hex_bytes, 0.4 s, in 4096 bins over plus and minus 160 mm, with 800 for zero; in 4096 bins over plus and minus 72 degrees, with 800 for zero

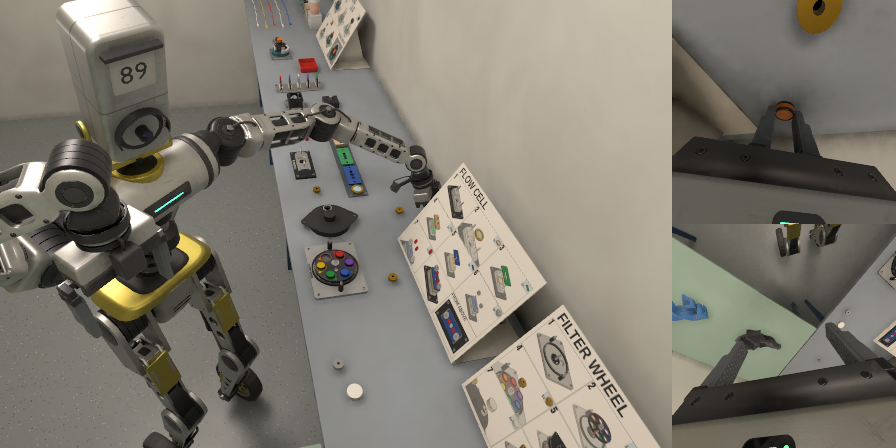R -265 521 402, 0 100 0, 55 0 84, 110. L 332 962 1084, 38 91 -13, 32 0 95, 24. Base. Camera 1833, 2 68 73, 100 -3 0

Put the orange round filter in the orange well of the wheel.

80080080080080080000078F7FA6E1800800800FFD800800800
